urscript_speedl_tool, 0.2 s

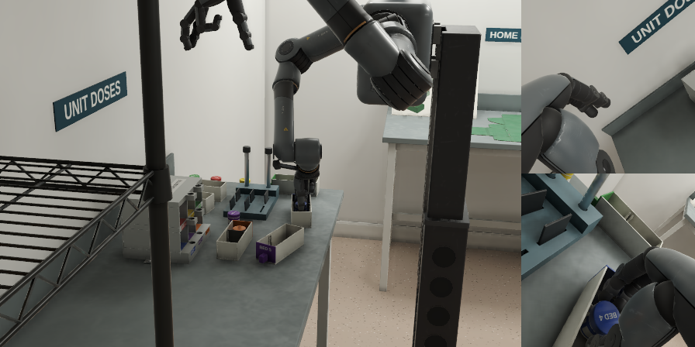R 122 733 1931, 1 100 0, 6 0 100, 36, tips 17 19 124, 26 72 125, 6 70 124, -14 43 56. L -82 183 1368, 0 100 0, 98 0 -21, 96, tips 17 13 122, 29 -106 123, 6 -107 125, -13 -40 67. Base. Camera 771, 0 31 95, 100 0 0

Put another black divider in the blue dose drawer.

speedl(in_tool([0.000, 0.001, -0.002, -0.09, 0.00, 0.00]), a=5) # right
rq_move(156) # right
set_thumb([0.000, 0.009, 0.000]) # right
set_index([0.001, 0.006, 0.000]) # right
set_middle([0.000, 0.009, 0.000]) # right
set_ring([-0.001, -0.005, 0.010]) # right
speedl(in_tool([0.000, 0.000, 0.000, 0.00, 0.00, 0.00]), a=5) # left
rq_move(0) # left
set_thumb([0.000, 0.000, 0.000]) # left
set_index([0.000, 0.000, 0.000]) # left
set_middle([0.000, 0.000, 0.000]) # left
set_ring([0.000, 0.000, 0.000]) # left
set_base([0.000, 0.000, 0.00])
